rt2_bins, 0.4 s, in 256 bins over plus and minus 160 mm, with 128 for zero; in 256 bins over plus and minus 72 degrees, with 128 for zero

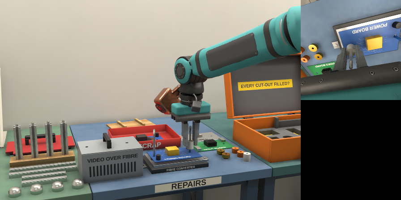R 569 56 66, 0 0 -100, 17 99 0, 21. Camera -357 670 454, 87 -45 -23, -46 -89 0

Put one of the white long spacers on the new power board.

0 128 128 124 128 128 128 165
